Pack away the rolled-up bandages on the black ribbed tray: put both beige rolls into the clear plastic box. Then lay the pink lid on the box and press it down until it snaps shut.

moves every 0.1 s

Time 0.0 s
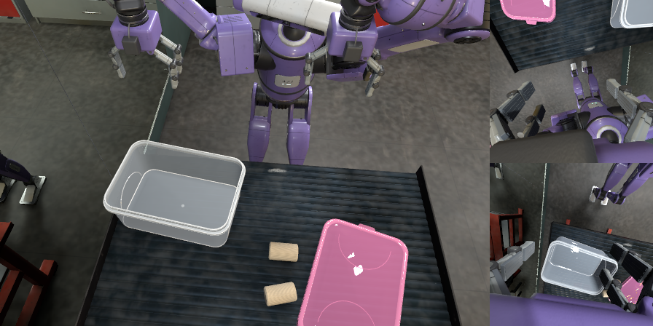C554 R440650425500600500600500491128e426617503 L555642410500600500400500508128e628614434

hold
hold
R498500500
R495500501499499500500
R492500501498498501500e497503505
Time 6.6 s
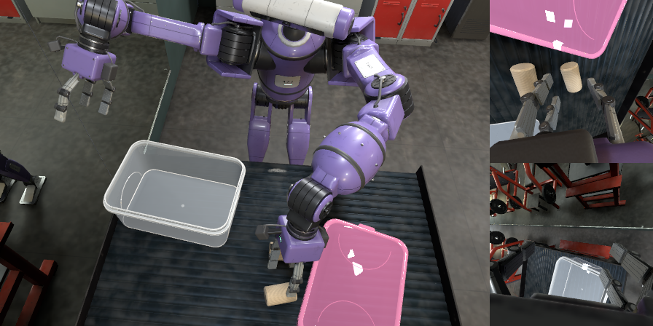C554 R399656398463579451515557581128e403654497 L525706316490595472516473405066e584645400

hold
hold
L498510496
L496521493
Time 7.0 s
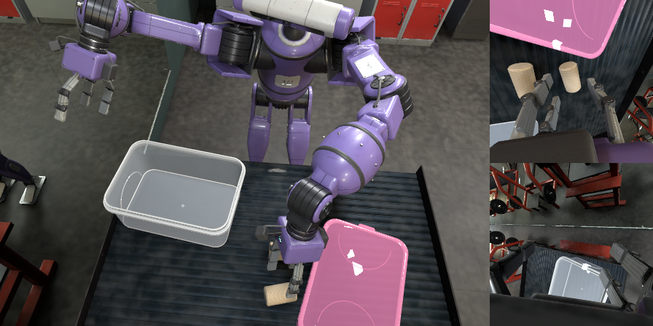C554 R399656398463579451515557581128e403654497 L525707315490595471516473405066e583645399

L496527492
L497525491
L497520493
L498513496
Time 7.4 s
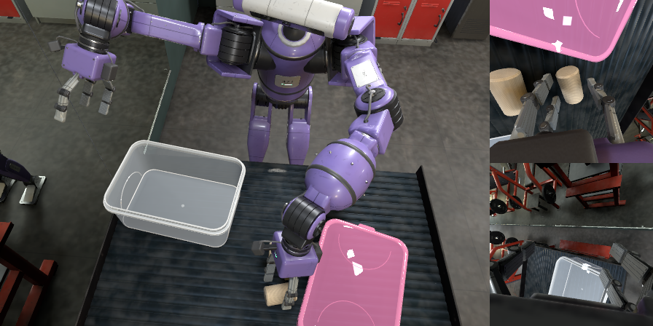C554 R399656398463579451515557581128e403654497 L523718312490595471516473405066e580653397

L499506498
hold
hold
hold
L500500500500499500470
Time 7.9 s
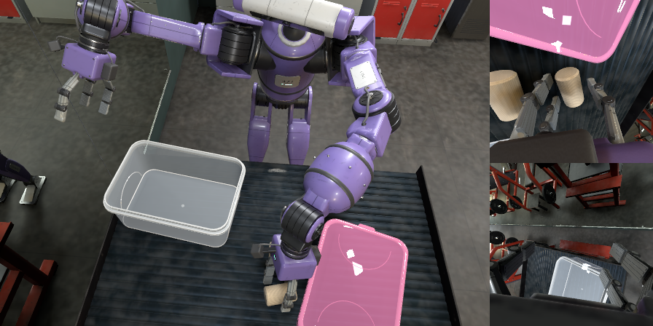C554 R399656398463579451515557581128e403654497 L523720311490595471516473405066e579654397

hold
hold
hold
hold
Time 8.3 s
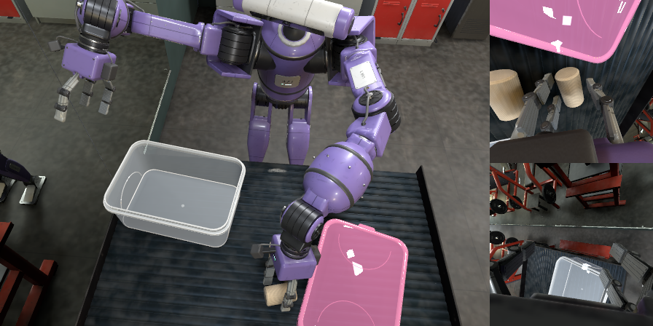C554 R399656398463579451515557581128e403654497 L523720311490595471517473405056e579654397

hold
hold
hold
L498495502500500500497
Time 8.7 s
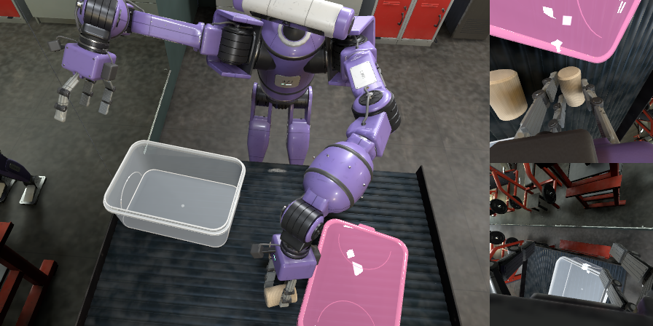C554 R399656398463579451515557581128e403654497 L523720311490595471517473405039e579654397

L494486506
L488475511501500500497
L482465516501500500497e491478508
L479458519501500500497e488475509
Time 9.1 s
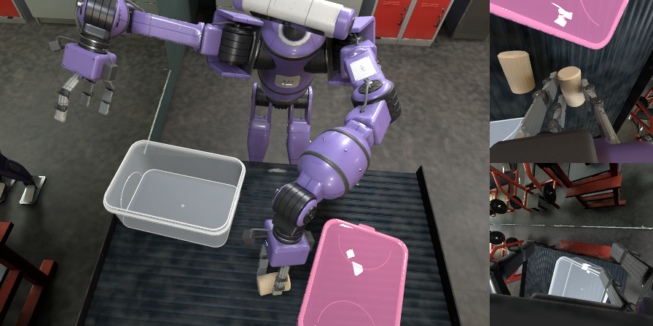C554 R399656398463579451515557581128e403654497 L517708317490595472517473405039e577648399

L478456520e487476510
L478457520502500501500
L477457520
L474462523
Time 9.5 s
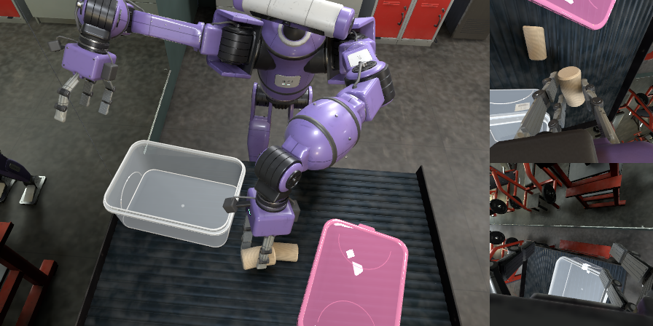C554 R399656398463579451515557581128e403654497 L507689326489596473517475405039e572638403

L470468527501500500500
L466477530502500500500
L463487532502500500500
L461496534
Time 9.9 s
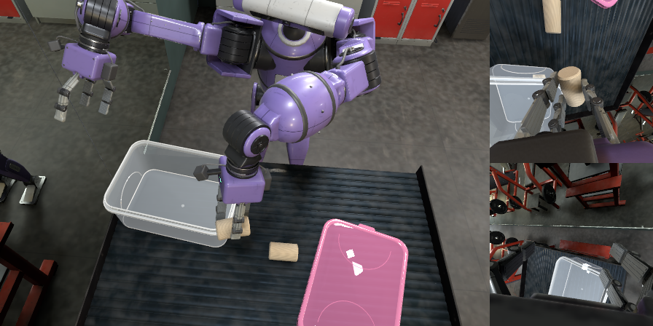C554 R399656398463579451515557581128e403654497 L492680339489596475518477404039e563632408

L461500535501500500500
L461501536502500500500e482501507
L460502536e480507504
L461503534502501501500e478509503
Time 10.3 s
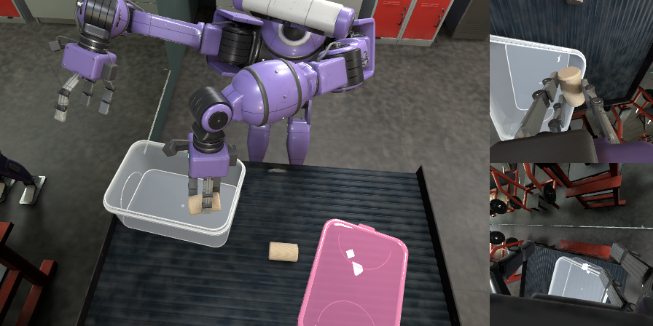C554 R399656398463579451515557581128e403654497 L475681355489597477517479404039e555632411

L461502534e476510504
L461501535501500500500e473511507
L461502535501500500500e470508511
L461502535501500501500
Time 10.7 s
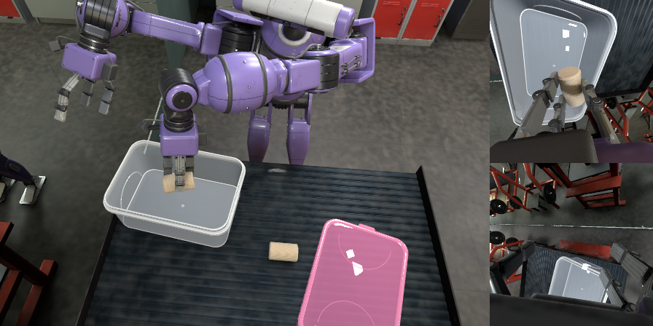C554 R399656398463579451515557581128e403654497 L458681371489597479517481403039e543636415

L461502534501500501500e467507517
L466501530e469510516
L474502523501500500500
L484500514
